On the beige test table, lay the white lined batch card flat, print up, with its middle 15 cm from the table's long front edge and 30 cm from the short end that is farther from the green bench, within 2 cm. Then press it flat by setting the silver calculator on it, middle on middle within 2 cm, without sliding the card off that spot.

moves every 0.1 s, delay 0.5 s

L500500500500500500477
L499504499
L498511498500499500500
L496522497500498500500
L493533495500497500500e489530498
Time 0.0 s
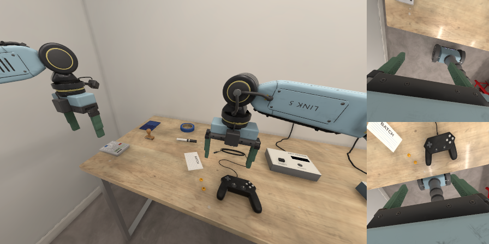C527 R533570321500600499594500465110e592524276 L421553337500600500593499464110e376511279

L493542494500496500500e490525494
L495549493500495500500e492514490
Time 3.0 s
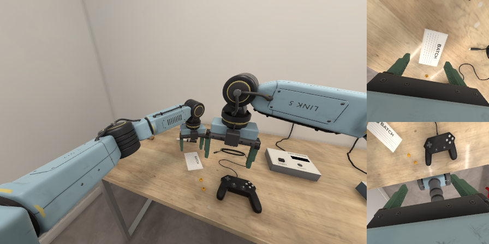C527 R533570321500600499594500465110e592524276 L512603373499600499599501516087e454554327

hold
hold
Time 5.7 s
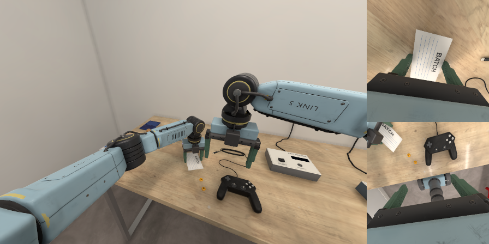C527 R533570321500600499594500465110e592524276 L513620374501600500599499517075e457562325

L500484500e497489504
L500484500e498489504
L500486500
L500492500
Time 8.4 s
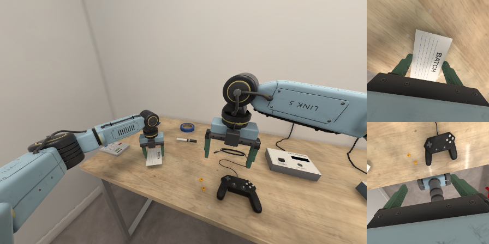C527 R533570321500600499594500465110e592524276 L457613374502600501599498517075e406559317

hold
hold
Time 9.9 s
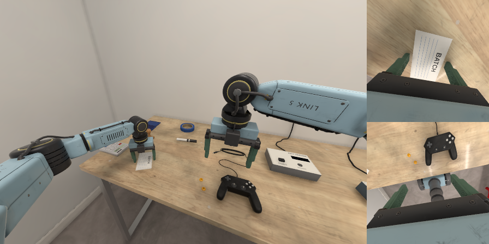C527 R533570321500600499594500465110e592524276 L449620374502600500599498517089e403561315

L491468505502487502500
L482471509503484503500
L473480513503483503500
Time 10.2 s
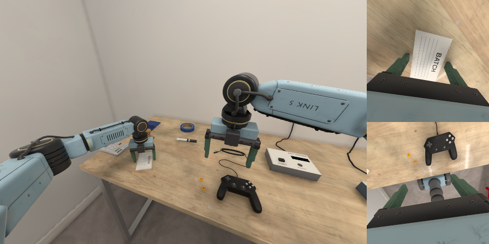C527 R533570321500600499594500465110e592524276 L448618374502600500599498517089e403560315

L468489515504482503500
L468496515504482504500
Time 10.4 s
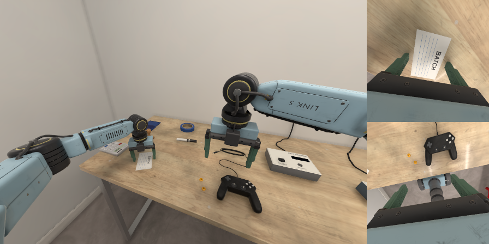C527 R533570321500600499594500465110e592524276 L448615374501600501598498520106e402558315

L469499515503483504500
L469499515503483503500
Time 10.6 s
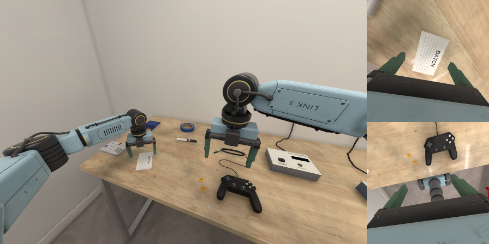C527 R533570321500600499594500465110e592524276 L446608376499600503595500530109e401556315

L469499515504482503500
L468499514504482504500
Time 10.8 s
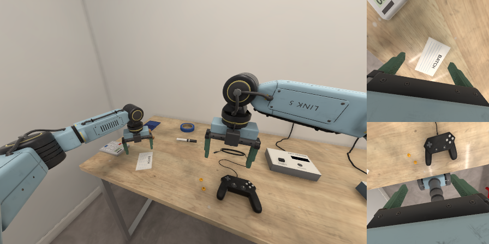C527 R533570321500600499594500465110e592524276 L439604379497600505591501542109e400555314

L468499514504482504500
L468499515504483503500e503495503
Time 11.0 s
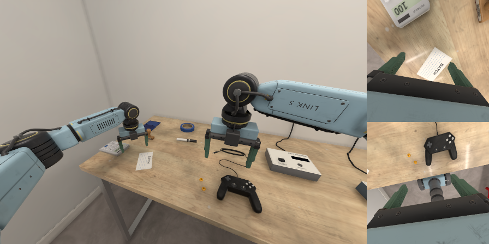C527 R533570321500600499594500465110e592524276 L433604382493599507584502554109e399554314

L466500516504483503500e506494506
L466502516504483504500
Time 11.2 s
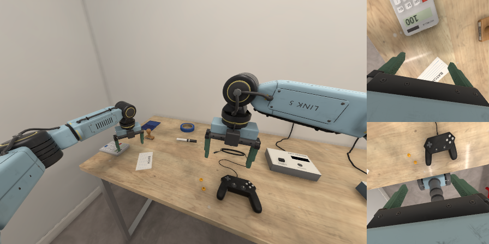C527 R533570321500600499594500465110e592524276 L426603385490599508576502565109e399554314

L468509515504484504500
L474515512503487503500
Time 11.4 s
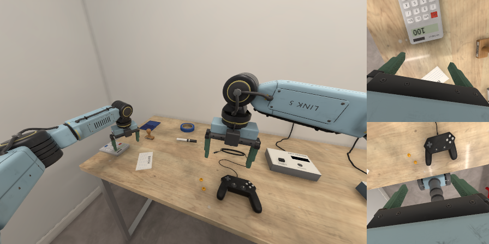C527 R533570321500600499594500465110e592524276 L419603388486599509567503574109e400554314

L485517507502493502500
L495514502501497501500
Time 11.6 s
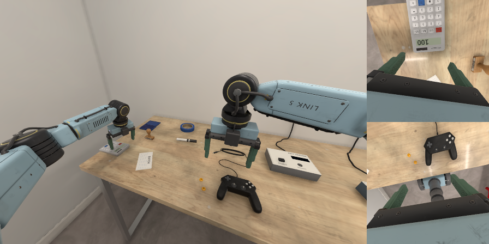C527 R533570321500600499594500465110e592524276 L410603393482598510554502584109e401552315

L499507500
hold
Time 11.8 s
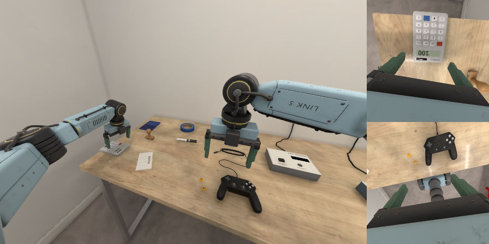C527 R533570321500600499594500465110e592524276 L403605396478597510543501590109e403552317

hold
hold
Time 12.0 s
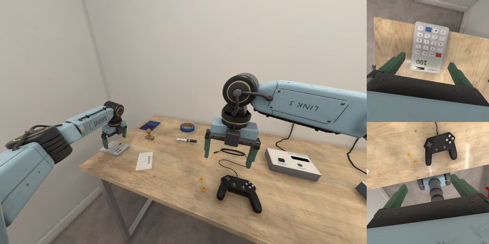C527 R533570321500600499594500465110e592524276 L400608397476597509537500593109e406554318

hold
L498505501
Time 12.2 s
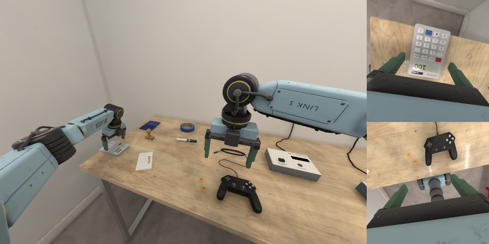C527 R533570321500600499594500465110e592524276 L399610397476597509536500593109e406554318

L497510502500499500500
L498513502
L500513501
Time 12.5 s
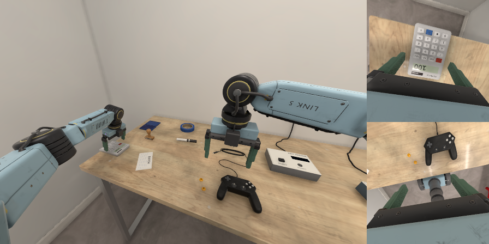C527 R533570321500600499594500465110e592524276 L399610397476597510536500593109e406554318

L500512500
L500511500
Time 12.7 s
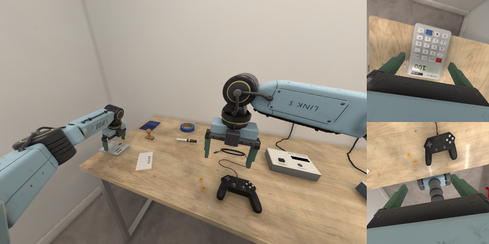C527 R533570321500600499594500465110e592524276 L399611398476597510536500593109e406555318

L500507500
hold
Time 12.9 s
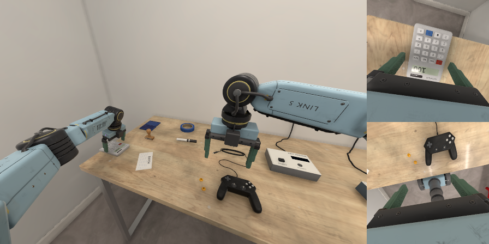C527 R533570321500600499594500465110e592524276 L398614398476597509535500594109e408556319

hold
hold
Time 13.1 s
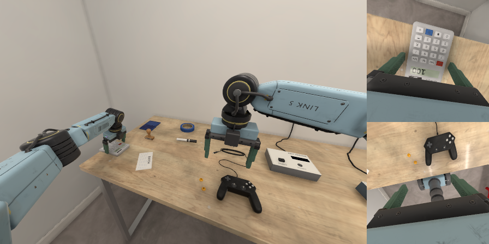C527 R533570321500600499594500465110e592524276 L398617398476597509535500594109e408557319

L500500500500500500495
hold
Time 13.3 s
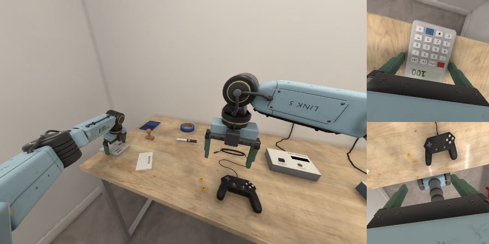C527 R533570321500600499594500465110e592524276 L398618398476597509535500594109e409557319

hold
L500500500500500500495
hold
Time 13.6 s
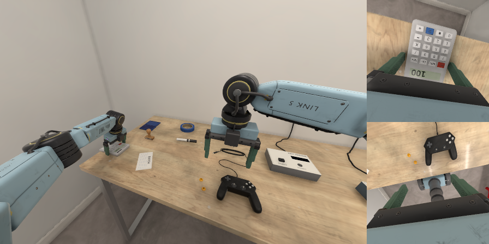C527 R533570321500600499594500465110e592524276 L398618398476597509535500594109e409558319

L500500500500500500495
hold
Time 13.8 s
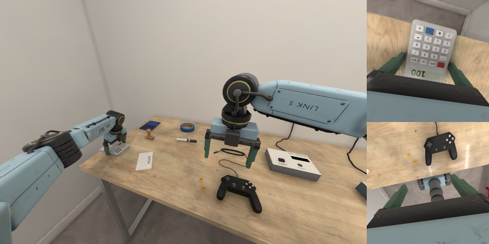C527 R533570321500600499594500465110e592524276 L398618398476597509535500594104e409557319

hold
L500496500
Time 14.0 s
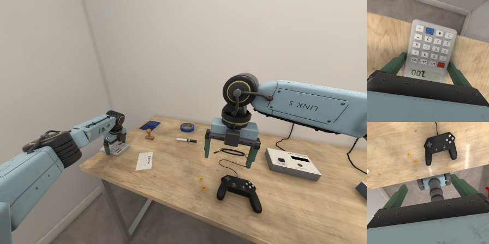C527 R533570321500600499594500465110e592524276 L398618398476597509535500594100e409558319

L500489500
L500483501
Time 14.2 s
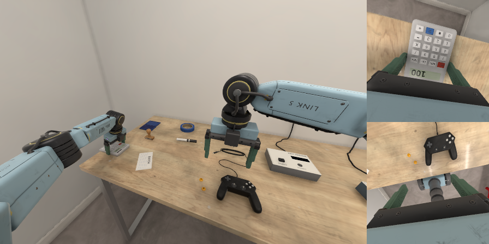C527 R533570321500600499594500465110e592524276 L398618398476597509535500594100e409558319

L500482500
L500486500
L500492500
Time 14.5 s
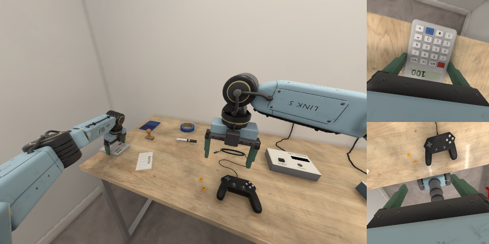C527 R533570321500600499594500465110e592524276 L398618398476597509535500594099e409557319

hold
hold
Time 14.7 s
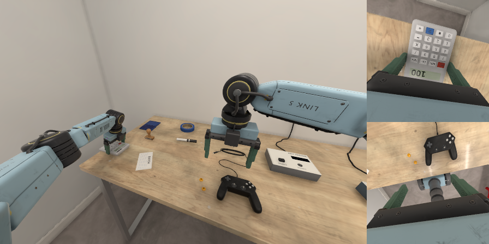C527 R533570321500600499594500465110e592524276 L398615398476597509535500594099e408556319

hold
L506500497
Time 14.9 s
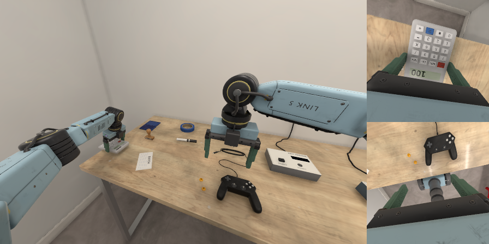C527 R533570321500600499594500465110e592524276 L398612398476597510535500594099e407555319

L513500494
L523500489
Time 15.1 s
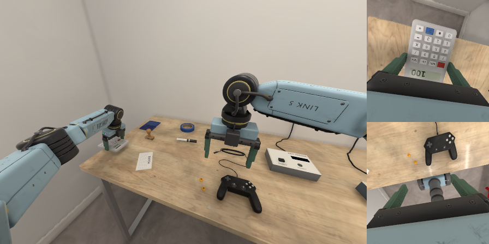C527 R533570321500600499594500465110e592524276 L398611398476597509535500594099e407555319

L531500485e489500494
L540500481
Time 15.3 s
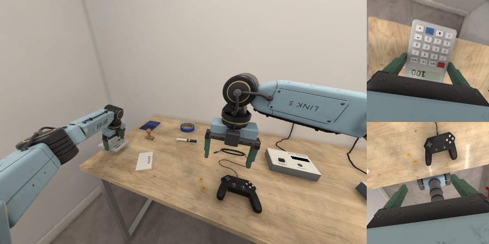C527 R533570321500600499594500465110e592524276 L399611398476597509535500594099e407555319

L545499479
L548500478
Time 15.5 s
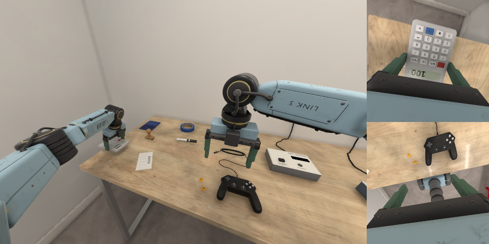C527 R533570321500600499594500465110e592524276 L401611397476596510535500594099e406555318

L549500478
L549500477
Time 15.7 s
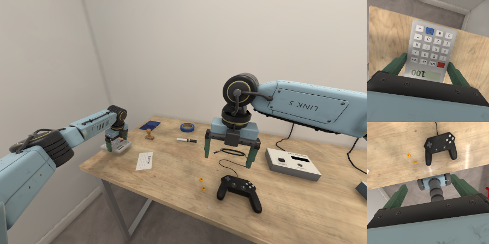C527 R533570321500600499594500465110e592524276 L408611394475596510535500594099e403555316

L548500478500500499500
L546500479
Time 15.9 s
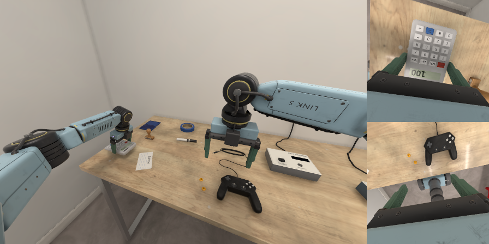C527 R533570321500600499594500465110e592524276 L417611389475596509535500594099e402556315

L543503480e514503507
L531510486e512505505
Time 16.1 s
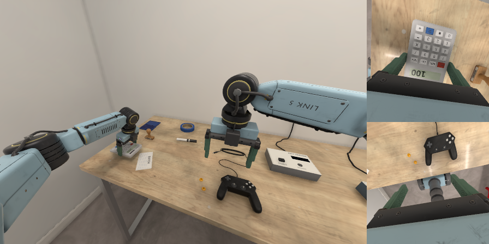C527 R533570321500600499594500465110e592524276 L427611385475596509535500594099e403557315

L517517492e508508502
L506518496
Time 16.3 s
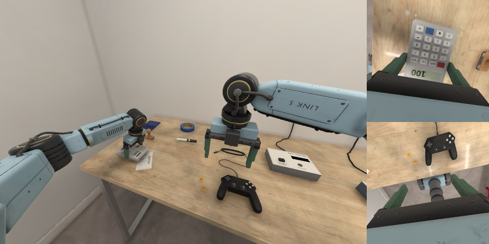C527 R533570321500600499594500465110e592524276 L437611380476597509535500594099e405559316

L501512499
L500506500
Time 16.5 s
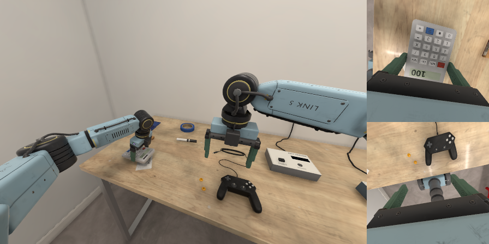C527 R533570321500600499594500465110e592524276 L447611375476597509535500594099e408560317

hold
hold
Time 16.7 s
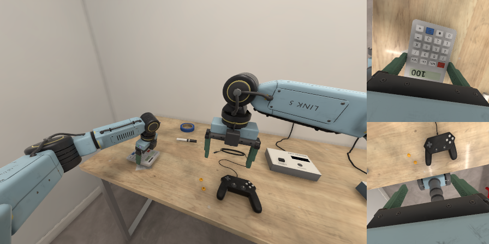C527 R533570321500600499594500465110e592524276 L451615373476597509535500594099e409561318

L500500500500500500500
hold
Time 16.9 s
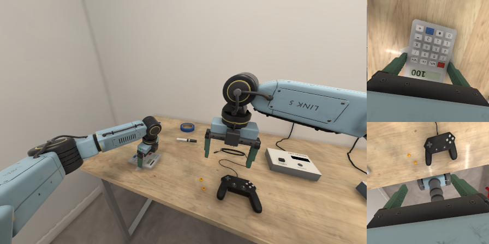C527 R533570321500600499594500465110e592524276 L451617373476597509535500594099e410563318

hold
hold
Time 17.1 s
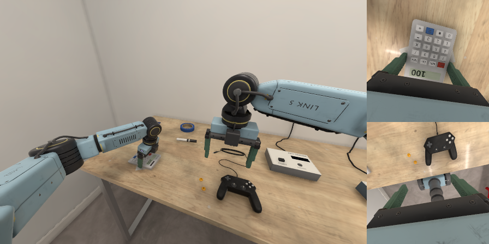C527 R533570321500600499594500465110e592524276 L451617373475597509535501594099e410563318

L500500500500500500510
hold
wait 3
